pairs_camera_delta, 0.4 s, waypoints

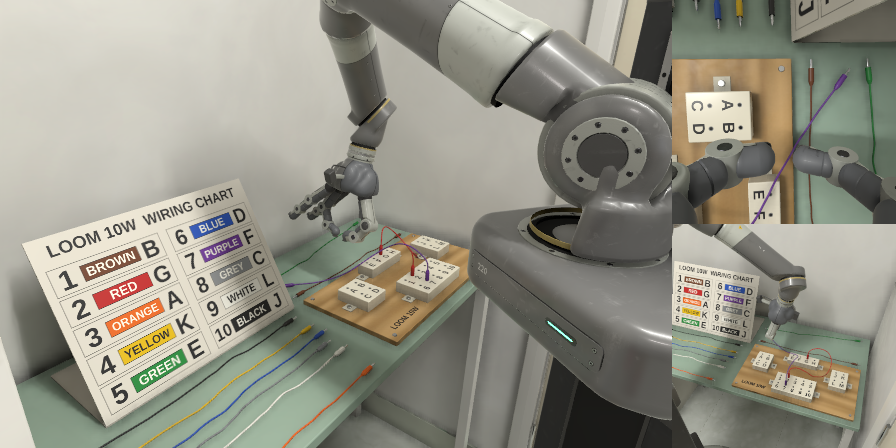R 10 29 1049, -23 94 23, -74 -33 59, 13, tips 0 -19 158, 30 124 157, 0 17 160, -30 122 159. Base. Camera 562, 1 -92 -38

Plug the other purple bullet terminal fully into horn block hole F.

position x=-40 y=+22 z=+15 rotation rx=-6.0 ry=+16.3 rz=+18.2 thumb thumb_x=+0 thumb_y=+0 thumb_z=+0 index index_x=+0 index_y=+0 index_z=+0 middle middle_x=+0 middle_y=+0 middle_z=+0 ring ring_x=+0 ring_y=+3 ring_z=-3 | base forward=+0 left=+0 turn_left=+0.0
